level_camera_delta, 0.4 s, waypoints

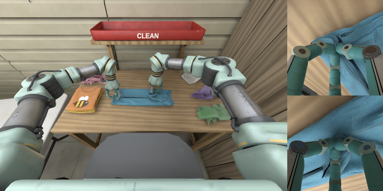R 80 507 492, 0 100 0, 47 -1 -88, 0, tips 0 -10 143, 5 3 141, -5 3 142. L -197 513 435, 0 98 -18, 0 18 98, 0, tips 0 9 143, 6 -4 141, -7 -4 142. Base. Head 0 48. Camera 540, 0 75 66, 100 0 0

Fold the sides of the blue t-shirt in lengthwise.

R500499501500500500527t500523484i474484476m527484475 L500499502500500500527t500476483i472516474m528517474 B500500500
